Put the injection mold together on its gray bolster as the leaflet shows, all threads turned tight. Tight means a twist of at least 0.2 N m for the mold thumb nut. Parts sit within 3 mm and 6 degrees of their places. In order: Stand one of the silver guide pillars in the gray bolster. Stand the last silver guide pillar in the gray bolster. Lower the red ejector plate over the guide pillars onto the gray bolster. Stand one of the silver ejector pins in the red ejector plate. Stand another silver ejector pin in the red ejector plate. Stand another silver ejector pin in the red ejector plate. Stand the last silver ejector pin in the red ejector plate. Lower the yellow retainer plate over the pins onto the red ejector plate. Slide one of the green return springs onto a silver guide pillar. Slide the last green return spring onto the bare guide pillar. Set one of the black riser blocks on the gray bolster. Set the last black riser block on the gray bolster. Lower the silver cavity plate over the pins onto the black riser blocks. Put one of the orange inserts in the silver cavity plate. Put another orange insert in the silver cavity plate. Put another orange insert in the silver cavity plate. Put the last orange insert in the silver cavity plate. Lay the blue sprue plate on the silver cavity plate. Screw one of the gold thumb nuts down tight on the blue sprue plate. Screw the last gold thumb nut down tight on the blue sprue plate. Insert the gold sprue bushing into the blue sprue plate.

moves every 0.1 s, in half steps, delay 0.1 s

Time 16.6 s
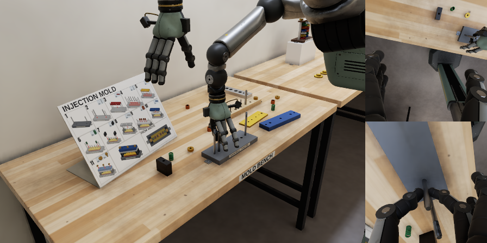C527 R532647500505600492545490411005t500487644i523578645m500510646r477578645e582538542 L496563445501600500562499578126t500576645i523426647m500426647r477426647e531469380

Rt500502499m500497499
R504498501t500499500m500501500
hold
Rt500499500
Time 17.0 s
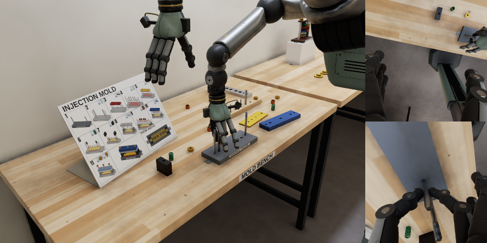C527 R532647499505600492545490411007t500487645i523578645m500511647r477578645e582538542 L496563445501600500562499578126t500576645i523426647m500426647r477426647e531469380

Rt500499500m500501500
Rt500497500m500503500
Rt500492500i500508496m500508500r500508496
Rt500493500i500516491r500516491
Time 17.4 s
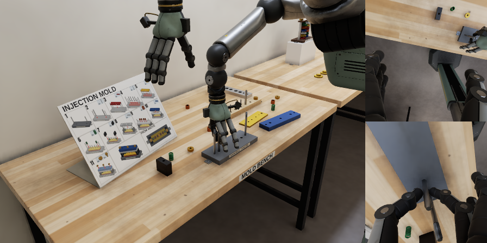C527 R532647500505600492545490411010t500485645i523578645m500513647r477578645e582538542 L496563445501600500562499578126t500576645i523426647m500426647r477426647e531469380

Rt500495500i500516490m500505500r500517490
Ri500515490r500515490
Ri500510493r500510492
Ri500507495r500507494
